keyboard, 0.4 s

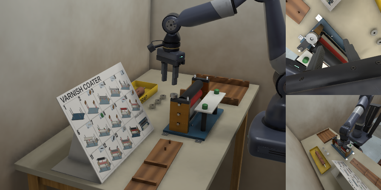R 112 507 1454, -1 100 -1, -65 0 76, 46. Base. Camera 705, 1 37 93, 100 -2 0

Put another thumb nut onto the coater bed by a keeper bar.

> a30 f4 w100 i1 q35
